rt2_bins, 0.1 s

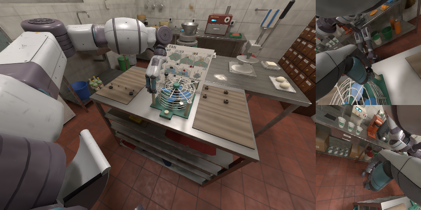R 620 -440 284, 0 0 -100, -100 9 0, 36, tips 21 30 153, 30 86 155, 6 86 155. L 546 423 143, 0 -1 -100, 86 51 -1, 18, tips 28 -38 153, 32 -80 155, 5 -74 153. Base. Head 45 45. Camera 216 57 496, 50 50 -70, 71 -71 0

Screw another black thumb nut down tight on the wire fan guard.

0 128 128 128 128 128 128 179 128 128 128 128 128 128 128 128 128 128 128 128 128 128 128 212 128 129 128 128 126 128 128 127 128 128 128 128 128 128
